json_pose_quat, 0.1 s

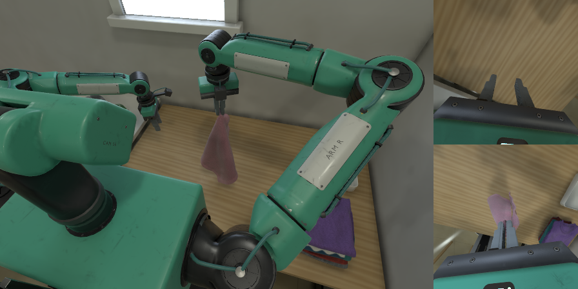R 498 -85 375, 0 0 -100, 43 -90 0, 4. L 565 224 173, -1 -10 -99, -94 -33 5, 38. Base. Camera -28 -255 871, 60 22 -77, 28 -96 -5
{"right": {"position": [0.498, -0.085, 0.375], "rotation": [0.001, 0.975, 0.223, -0.001], "gripper": 0.004}, "left": {"position": [0.565, 0.224, 0.173], "rotation": [0.045, 0.816, -0.576, 0.024], "gripper": 0.038}, "base": [0.000, 0.000, 0.000]}

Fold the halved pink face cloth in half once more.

{"right": {"position": [0.489, -0.073, 0.382], "rotation": [0.001, 0.989, 0.148, -0.002], "gripper": 0.000}, "left": {"position": [0.564, 0.224, 0.173]}}
